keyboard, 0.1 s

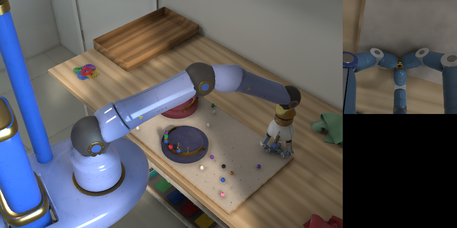R 359 1133 1020, 0 100 0, -57 0 82, 8, tips 0 -12 132, 10 6 131, -10 6 131. Base. Camera 1141, -1 68 73, 100 1 0

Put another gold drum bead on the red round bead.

> r2 x8
